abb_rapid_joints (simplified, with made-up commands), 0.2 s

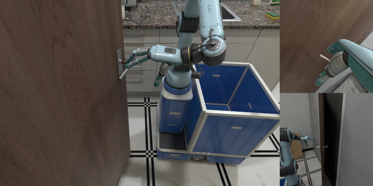R joints -91 -8 14 110 -70 89 116, 475 426 1049, 56 -9 -83, 82 -10 56, 114, tips 18 -13 147, 25 124 148, 5 125 149, -15 125 145, -33 123 122. Camera 449 968 1464, 5 -72 -69, -100 -8 1
MoveAbsJ [-90.7,-8.2,14.3,109.7,-69.5,89.4,116.0], v10, fine, tool0;
g_MoveTo 114.2;
Set_thumb [17.8,-12.7,147.0];
Set_index [25.1,124.1,148.4];
Set_middle [4.7,124.7,149.1];
Set_ring [-14.9,125.1,144.7];
Set_little [-33.4,123.0,122.4];

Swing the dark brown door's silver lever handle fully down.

MoveAbsJ [-86.2,-8.3,18.6,114.7,-79.1,89.7,124.9], v300, fine, tool0;
Set_thumb [17.7,-12.6,147.0];
